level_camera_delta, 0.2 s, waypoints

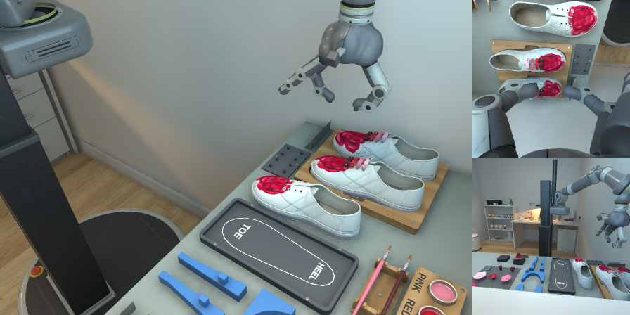R 200 433 691, 0 100 0, -80 0 60, 40, tips 0 -33 158, 30 124 157, 0 30 160, -30 124 157. Base. Camera 645, -3 63 77, 100 5 0

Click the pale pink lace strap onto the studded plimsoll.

done
